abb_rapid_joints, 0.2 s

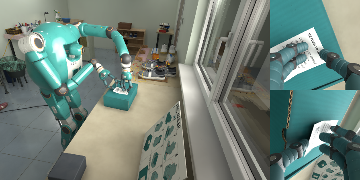R joints 28 -1 -45 110 149 98 -153, 449 -8 874, 76 -13 -64, 64 34 69, 17, tips 0 -19 146, 12 15 147, -12 15 147. L joints 103 19 -107 59 -69 60 26, 548 -19 869, 8 -4 -100, 87 -48 9, 20, tips 0 16 145, 12 -20 148, -12 -22 148. Torso joints 485. Base. Camera 843 -1039 1476, -19 85 -49, 96 26 6
T_ROB_R: MoveAbsJ [27.9,-0.7,-45.0,110.4,149.2,97.6,-153.1], vmax, fine, tool0;
T_ROB_R: g_MoveTo 16.8;
T_ROB_R: Set_thumb [0.0,-18.9,146.5];
T_ROB_R: Set_index [11.5,15.2,147.0];
T_ROB_R: Set_middle [-11.5,14.9,147.0];
T_ROB_L: MoveAbsJ [103.1,18.6,-106.9,58.8,-68.6,60.5,26.3], vmax, fine, tool0;
T_ROB_L: g_MoveTo 20.3;
T_ROB_L: Set_thumb [0.0,16.3,145.5];
T_ROB_L: Set_index [11.5,-19.7,147.9];
T_ROB_L: Set_middle [-11.5,-22.5,147.9];
Set_torso [485.4];
Set_base [0.0,0.0,0.0];

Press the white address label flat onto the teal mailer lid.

T_ROB_R: MoveAbsJ [26.3,-0.8,-45.8,116.1,145.9,103.3,-154.6], vmax, fine, tool0;
T_ROB_R: g_MoveTo 16.5;
T_ROB_R: Set_thumb [0.0,-17.8,145.6];
T_ROB_R: Set_index [11.5,14.9,147.0];
T_ROB_R: Set_middle [-11.5,14.5,146.5];
T_ROB_L: MoveAbsJ [102.2,18.7,-107.4,58.5,-69.4,59.1,25.8], vmax, fine, tool0;
T_ROB_L: g_MoveTo 21.1;
T_ROB_L: Set_thumb [0.0,16.4,145.4];
T_ROB_L: Set_index [11.5,-21.1,149.8];
T_ROB_L: Set_middle [-11.5,-21.9,148.9];
Set_torso [484.2];
Set_base [-0.3,-0.1,0.0];
